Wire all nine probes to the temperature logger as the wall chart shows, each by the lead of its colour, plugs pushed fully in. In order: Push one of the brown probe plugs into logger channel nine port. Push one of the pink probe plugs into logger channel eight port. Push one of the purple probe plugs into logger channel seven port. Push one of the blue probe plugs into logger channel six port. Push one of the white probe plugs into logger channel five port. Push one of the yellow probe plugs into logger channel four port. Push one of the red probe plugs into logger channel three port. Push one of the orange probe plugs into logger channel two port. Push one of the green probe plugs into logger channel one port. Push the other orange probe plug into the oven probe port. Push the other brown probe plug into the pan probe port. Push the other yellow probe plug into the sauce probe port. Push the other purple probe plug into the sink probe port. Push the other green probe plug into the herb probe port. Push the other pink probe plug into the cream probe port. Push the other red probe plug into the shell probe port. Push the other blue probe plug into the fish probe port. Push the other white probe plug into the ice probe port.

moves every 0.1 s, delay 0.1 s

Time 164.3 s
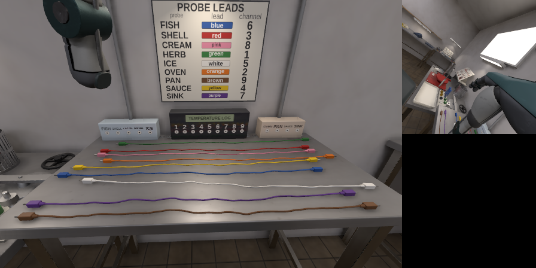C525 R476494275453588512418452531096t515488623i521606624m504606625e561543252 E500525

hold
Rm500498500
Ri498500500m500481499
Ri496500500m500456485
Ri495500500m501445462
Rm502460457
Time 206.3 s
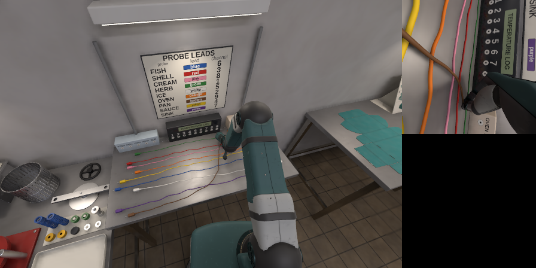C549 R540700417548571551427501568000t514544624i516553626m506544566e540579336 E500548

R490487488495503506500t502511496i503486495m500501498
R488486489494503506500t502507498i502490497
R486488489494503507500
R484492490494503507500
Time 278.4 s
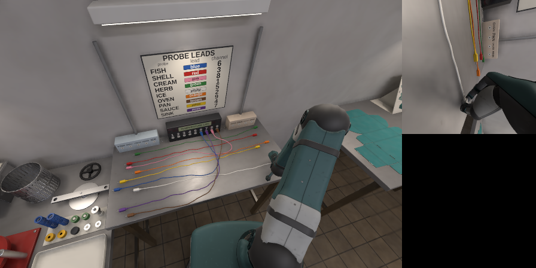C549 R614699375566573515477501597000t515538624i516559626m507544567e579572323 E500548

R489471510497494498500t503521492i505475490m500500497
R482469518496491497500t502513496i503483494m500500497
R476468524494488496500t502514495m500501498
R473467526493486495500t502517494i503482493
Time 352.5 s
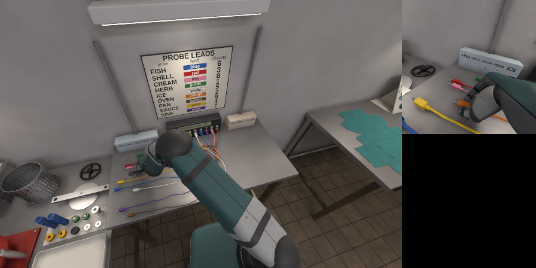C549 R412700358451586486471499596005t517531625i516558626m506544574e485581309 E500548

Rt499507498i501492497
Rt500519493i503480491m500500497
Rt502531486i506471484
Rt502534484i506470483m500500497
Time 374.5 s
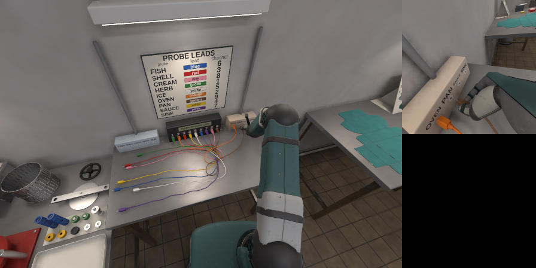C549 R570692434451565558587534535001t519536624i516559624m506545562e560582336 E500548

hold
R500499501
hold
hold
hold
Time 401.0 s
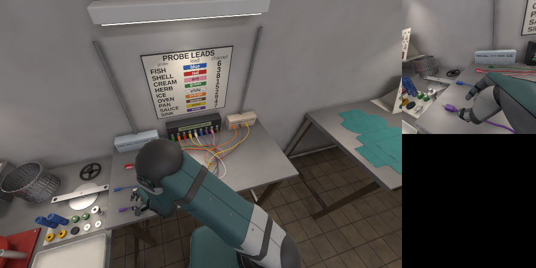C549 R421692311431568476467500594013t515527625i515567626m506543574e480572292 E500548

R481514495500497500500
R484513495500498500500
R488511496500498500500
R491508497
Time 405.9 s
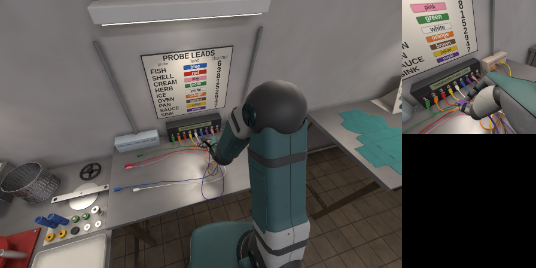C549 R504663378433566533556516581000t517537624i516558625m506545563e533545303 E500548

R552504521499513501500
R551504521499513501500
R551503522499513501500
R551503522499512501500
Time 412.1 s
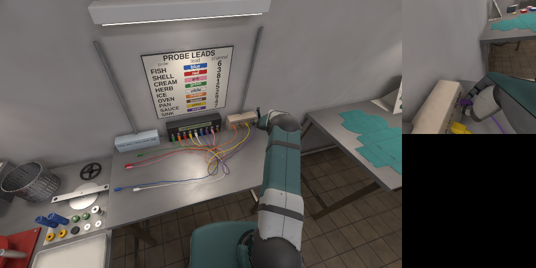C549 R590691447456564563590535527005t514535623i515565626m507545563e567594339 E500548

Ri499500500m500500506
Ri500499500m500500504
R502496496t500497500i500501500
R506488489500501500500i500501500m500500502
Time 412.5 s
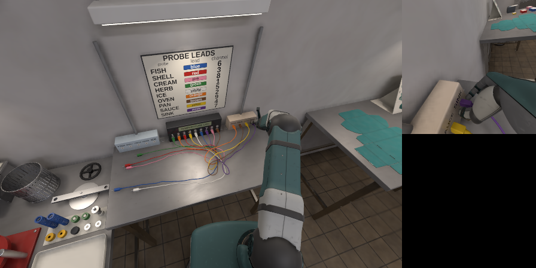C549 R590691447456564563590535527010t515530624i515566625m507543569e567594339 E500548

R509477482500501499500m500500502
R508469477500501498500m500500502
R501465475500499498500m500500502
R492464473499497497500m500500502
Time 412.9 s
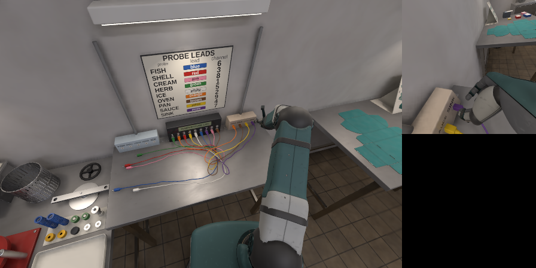C549 R593681439459564564591533526013t515527624i515567626m507543571e568582334 E500548

R478472474499494496500m499500502
R461487480499491496500
R451497486499490497500m500501502
R448501488499489497500m500501501
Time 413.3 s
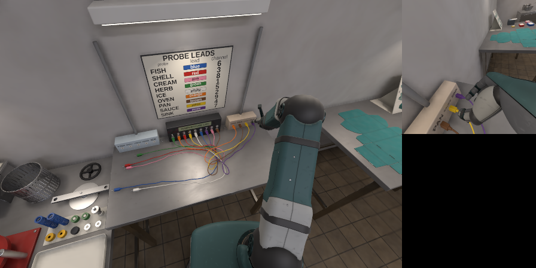C549 R581671428456567559590528535012t515527624i515567626m506543573e564567326 E500548

R447501488500489497500
R447502488500488497500
R447502488500488497500
R447502488500488497500
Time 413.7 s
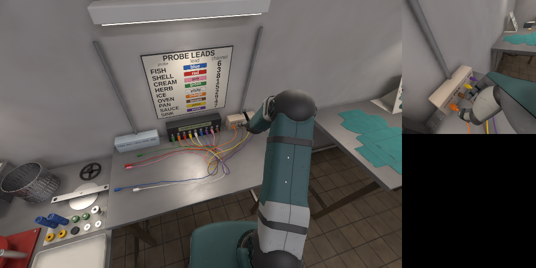C549 R559672422450570551584524550013t515527624i515567626m506543574e555562324 E500548

R447502488500488497500
R447502488500488497500
R447501488500488497500
R447501488500488498500
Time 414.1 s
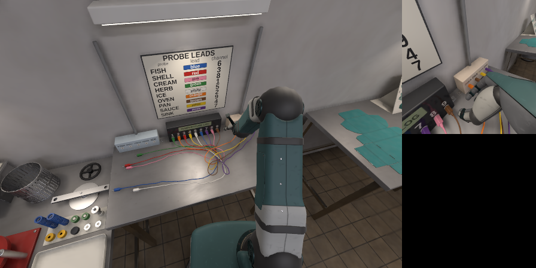C549 R537673416445572542574519564013t515527624i515567626m506543574e546560323 E500548

R447502488501487497500
R446502488501487497500
R447502488501487497500
R447502488501487498500
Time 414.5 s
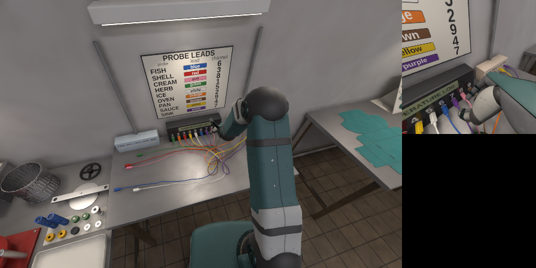C549 R514674410441574532561515577013t515527624i515567626m506543574e537559321 E500548

R447502487501487498500
R448502487501487498500
R447501487501487497500
R447501487502487498500
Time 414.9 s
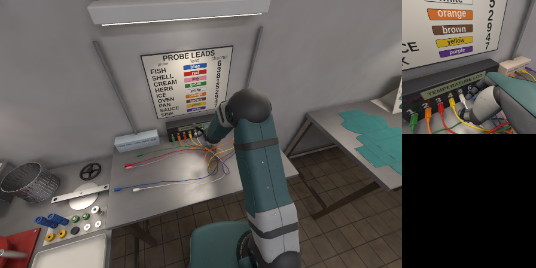C549 R492675404439577521546512588013t515527624i515567626m506543574e528560320 E500548

R447502487502487498500
R447502487502487498500
R448501487502488498500
R447501487502488498500
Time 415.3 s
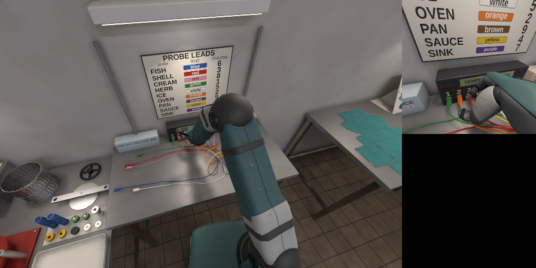C549 R469676398439579512528507596013t515527624i515567626m506543574e518562319 E500548

R447501487502488498500
R448502487502488498500
R448504487502488498500
R448506488502489498500
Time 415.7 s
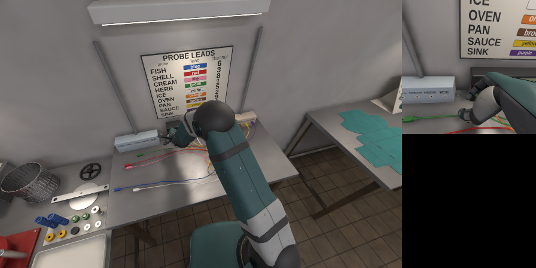C549 R447677392441581503510503599013t515527624i515567626m506543574e509565317 E500548

R452512491502490498500
R457518495503491498500
R464521498502493499500
R472519500502495499500
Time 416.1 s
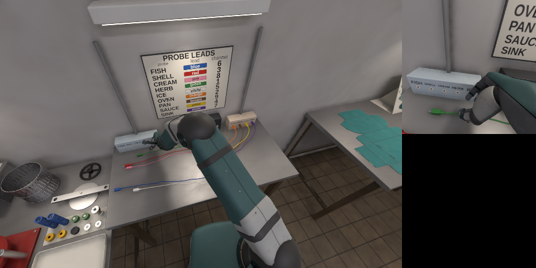C549 R427683389444583497495500600013t515527624i515567626m506543574e499574317 E500548

R481515501501497500500
R487511500501498500500
R492506500
hold
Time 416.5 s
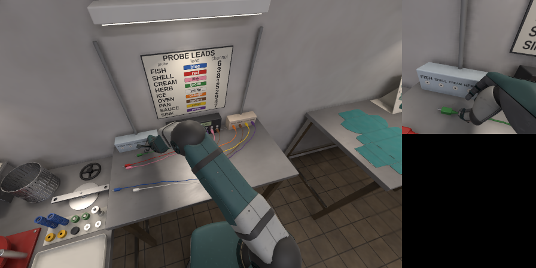C549 R419689389445583496490499600013t515527624i515567626m506543574e493582318 E500548

R500500500
hold
hold
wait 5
R492508498500499500500
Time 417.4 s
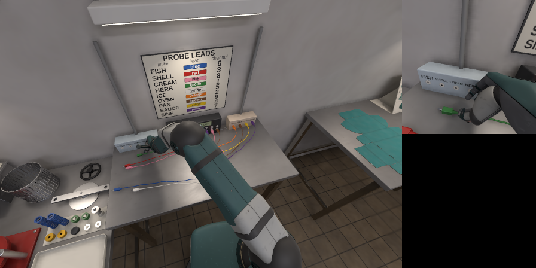C549 R418690389444583496490499600013t515527624i515567626m506543574e493583318 E500548

R485516496500498501500
R483520495500498501500
R484519495500498500500
R488515496500498500500
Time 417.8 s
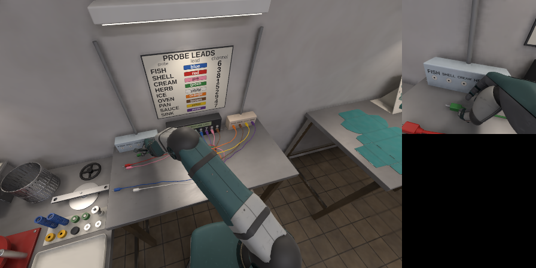C549 R412696387444583494488499599013t515527624i515567626m506543574e490589319 E500548

R491511497
R495506498
hold
Rt499503501i500494500
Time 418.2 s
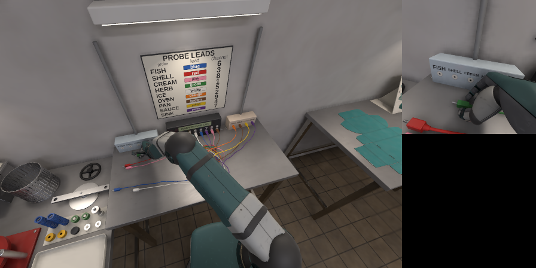C549 R409700386444583493486499599012t516528624i515568626m506543574e487594319 E500548

hold
Ri500494500
Rt499505500i501494500
R500504501t499505500i501494500
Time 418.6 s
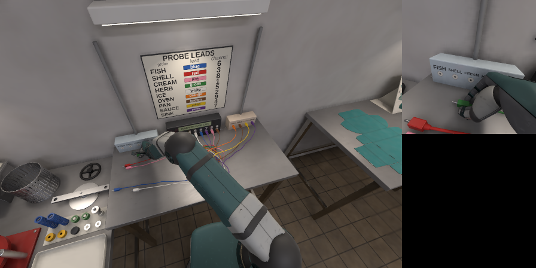C549 R409700386444582493486499599007t516531625i515562626m506543574e487594319 E500548

Rt499506500i501493500
Rt498502499i500497499
Rt499514495i502486494m500500499
Rt501526489i505475488m500500497
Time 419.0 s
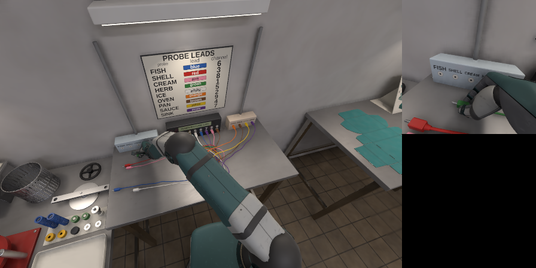C549 R409700386444582493486499599003t517533625i516558626m506544574e487594319 E500548

Rt502534483i506469483
Rt502533484i506470484m500500497
Rm500500497
Rm500500497
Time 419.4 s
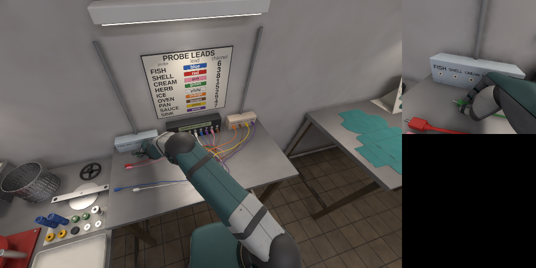C549 R409700386444582493486499599000t518535624i516556625m506544571e487594319 E500548

Rm500500497
hold
R501501500m500500497
R501493500499501500500
R501483500498502501500i506469483m500500497
R502480499496504502500t501525490i505475488m500500497
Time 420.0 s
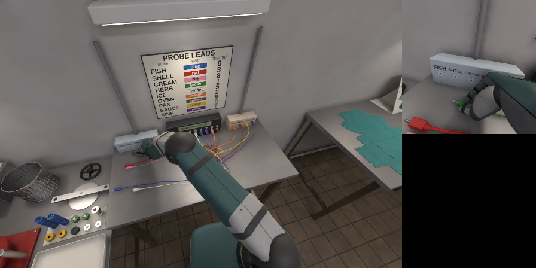C549 R409699386444582493487499599000t517535624i516556625m506544566e488593318 E500548

R503484499493507504500t500518493i503482492
R504488498490510505500t499514495i503485494m500501498
R504490497489511506500t499515495
R505491497489511506500
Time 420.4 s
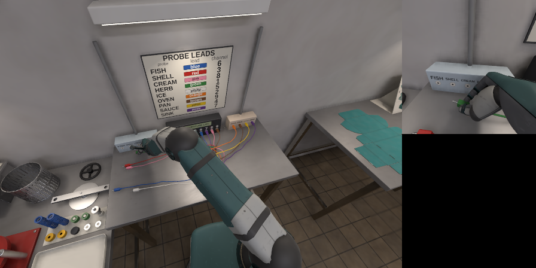C549 R410692385438578491497509600001t517535624i516557625m506544563e489587317 E500548

R505493497489512506500
R504493497489512506500
R504493496489512505500
R505494497489512505500
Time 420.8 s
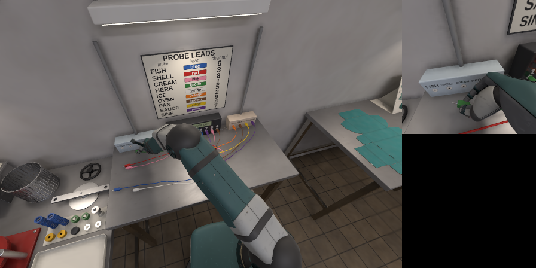C549 R411688384430570490513526596002t515534624i517557625m506545562e490583316 E500548

R505494497490512505500t502516495
R506496497490513505500
R505496497489513505500
R506497497490513505500
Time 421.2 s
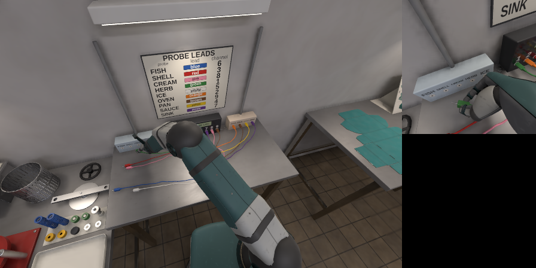C549 R413685382423563493527543586001t515534624i517557625m506545562e491580315 E500548

R506498497490513505500
R507499498490513504500
R507500498490513504500t503516495
R508502498490514504500
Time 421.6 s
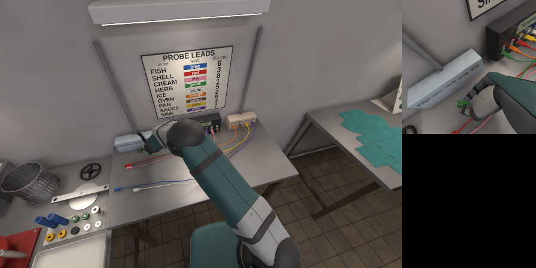C549 R416684382418557500540558571001t516534624i517557625m506545562e492577314 E500548

R508503499491514504500
R508504499491514504500
R508505498491514504500
R507505498491514504500
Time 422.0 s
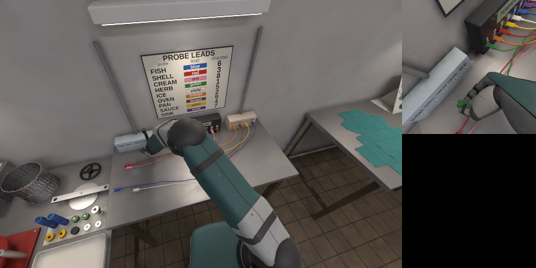C549 R419685381415552510549570552001t517534624i517557625m506545562e493576314 E500548

R507505498491514504500
R506506498491514503500
R505507499491514503500
R504508502492514503500
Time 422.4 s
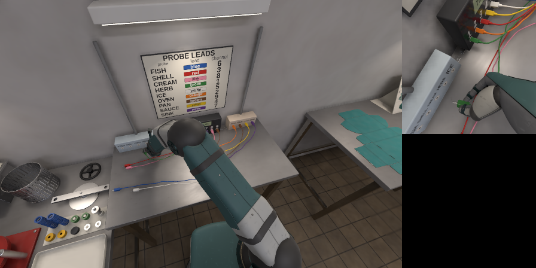C549 R422687381415549521553578533001t517534624i517557625m506545562e493576314 E500548

R502508506493513503500
R498508514495510502500
R495507521498506501500
R495506520499503500500t503516494i501485494
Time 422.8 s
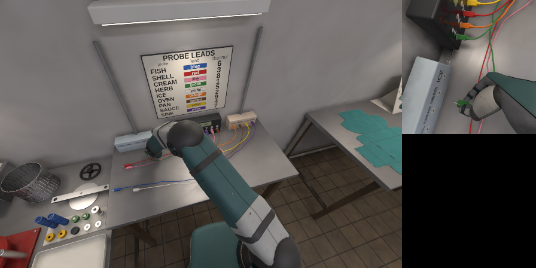C549 R422691384419549533555583512001t517534624i517557625m506545562e492580315 E500548

R497504515
R499501508
hold
hold
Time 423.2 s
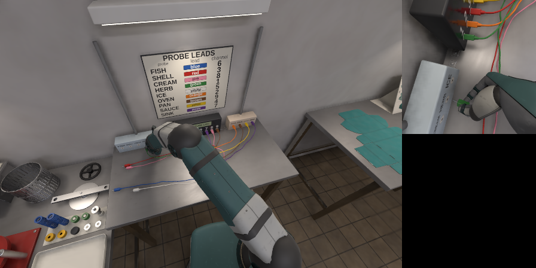C549 R421693391420549534555583509001t519535624i516557625m506545562e491586318 E500548

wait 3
Rt500515495
hold
hold
R500500502502500501500
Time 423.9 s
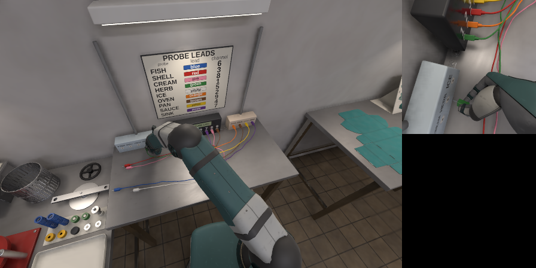C549 R421693391420549534555583510001t519535624i516557625m506545562e491586318 E500548

R499499503503499502500
R499499503503499502500
R499499503503499502500
R500500503
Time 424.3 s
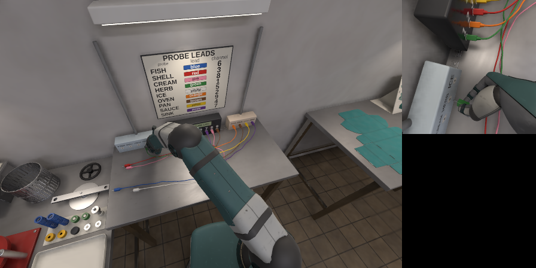C549 R420692392419546535553584513001t519535624i516557625m506545562e491586318 E500548

R499500504
R499500505t499515495
R499500505
R499500505500500500500
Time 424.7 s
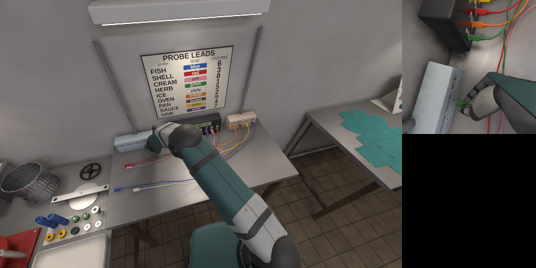C549 R420692394418545536552584515001t519535624i516557625m506545562e491587319 E500548

R499499505
R499499504t500516494i503483493
Rt501520493i504480492
Rt501523491i504477490
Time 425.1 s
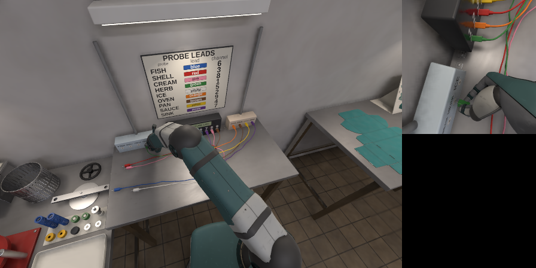C549 R420693395418545536553584515001t517535624i516557625m506545562e491588320 E500548

Rt502526489i503473487
Rt504527488i500469484
Rt507530486i504467482
hold
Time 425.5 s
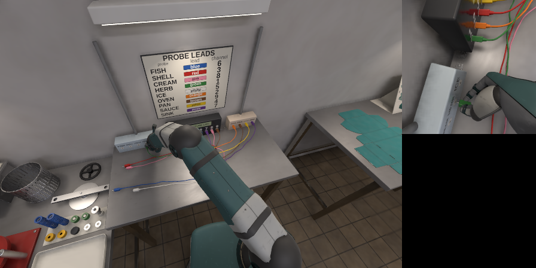C549 R420693396418545536553584514000t514536624i517557626m506545562e491588320 E500548

hold
Rt508531485
hold
hold
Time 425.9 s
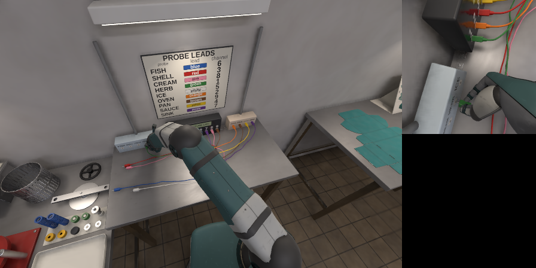C549 R419692396418545536553584515000t515536624i516557626m506545562e491588320 E500548

hold
hold
R498499502
R497498504
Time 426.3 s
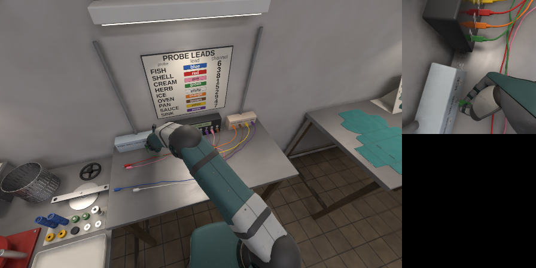C549 R419692396418545536552584515000t516536624i516557626m506545562e491588320 E500548

R496497506t505527487i506471485
R496497507t505530486i507468483
R496497507
R496497509501500500500
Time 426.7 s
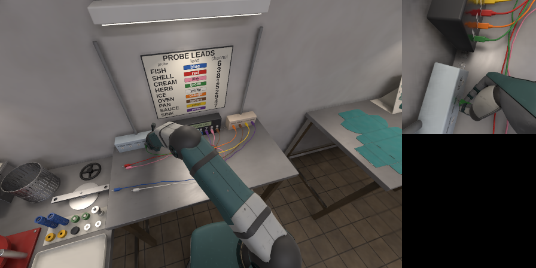C549 R419692397418546536553584514000t517537624i516558626m506545562e491589320 E500548

R495497510
R494497510t503530485i507467482
hold
hold
